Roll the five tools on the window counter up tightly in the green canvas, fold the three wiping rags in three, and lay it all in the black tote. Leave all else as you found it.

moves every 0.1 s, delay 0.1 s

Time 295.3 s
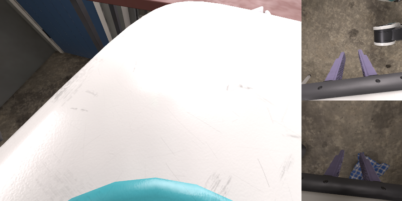C565 R527704322500600500488500599046e579593287 L423594235500600500588500453040e401525163 E437566

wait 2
E501500
E514496
E540489
E573480
E605471
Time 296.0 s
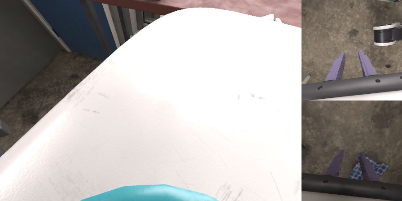C564 R536704319500600500497500600046e583594279 L423594242500600500584500445040e395525172 E442564

E629465
E641461
E640462
E627465
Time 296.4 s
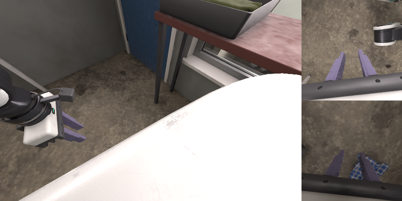C555 R575707285500600500550500587046e595596227 L440597279500600500542500409040e379528234 E474556

E602472
E567482
hold
hold
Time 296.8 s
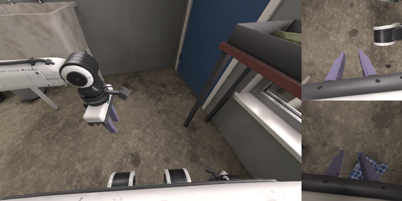C549 R591709248500600500581500559046e586599187 L465599298500600500501500400040e391530282 E498549

hold
hold
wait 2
R503502499
R515512497500503500500
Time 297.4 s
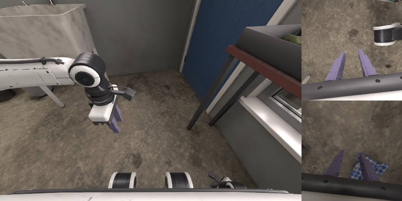C548 R592709245500600500583500556046e584599184 L467600299500600500499500400040e393530285 E500549

R528522496500506500510
R532526495500507500500
R529526496500507500500
R523525497500507500500
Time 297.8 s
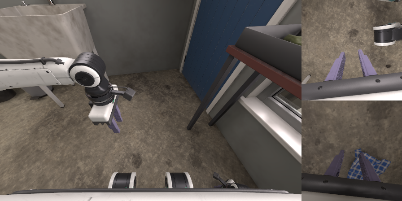C548 R602718244500600500586500550046e587600189 L467599299500600500499500400040e393530285 E500549

R518525497500507500500
R513524498
R509524499
R506523499
